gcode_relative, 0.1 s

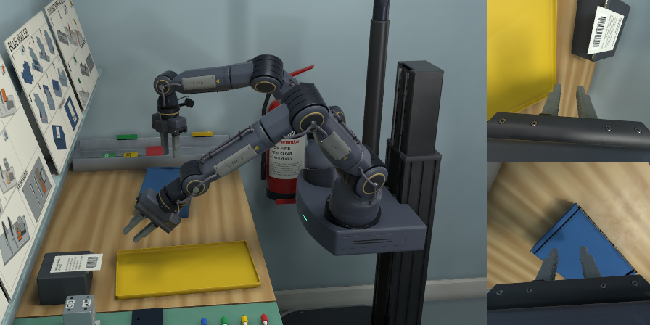R 568 -169 923, -1 0 -100, -70 72 0, 34. L 675 291 883, 70 -14 -70, 71 2 71, 24. Base. Camera 585 1734 1641, -12 -92 -37, -99 13 0

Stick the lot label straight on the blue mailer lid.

T1 G91 G1 X1.7 Y-2.6 Z0.8 A0.0 B-0.3 C-1.4 S34.5
T2 G91 G1 X4.1 Y14.7 Z0.2 A1.1 B-2.7 C0.9 S24.4
